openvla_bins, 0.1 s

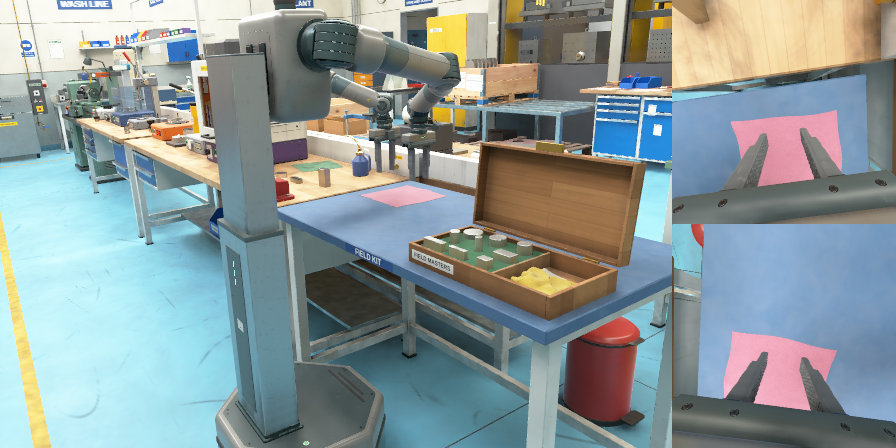R 316 -181 2112, 5 95 30, -84 20 -51, 55. L 205 -229 2286, 5 95 29, 84 -20 51, 55. Base. Camera 566, -5 -95 -30

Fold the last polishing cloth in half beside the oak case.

128 132 129 128 128 128 110 128 131 128 128 128 128 110 128 128 128
